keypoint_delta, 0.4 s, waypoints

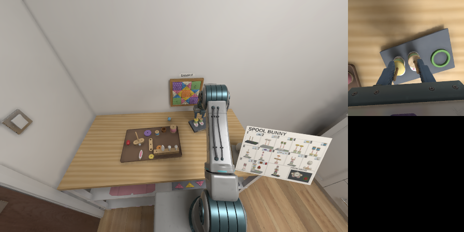R 204 708 719, -1 99 12, 100 0 9, 48. Base. Camera 1562, 0 70 72, 100 0 0

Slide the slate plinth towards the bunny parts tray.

R460497497508500504494500499 B500500500
